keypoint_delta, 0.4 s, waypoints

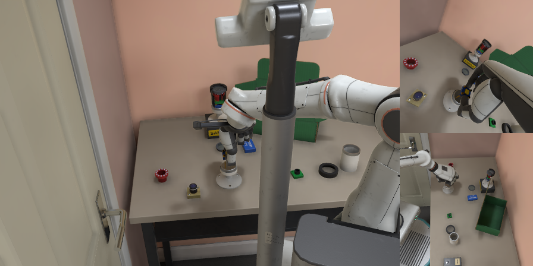R 51 758 990, 1 100 2, -5 -2 100, 14, tips 25 41 154, 25 90 156, 9 62 97, -14 58 86, -30 57 78. Base. Camera 854, -3 56 83, 100 5 0

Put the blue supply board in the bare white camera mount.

R501509499500499506500499497t499502499i500498499m500500500r500500500l501500500 B500500500
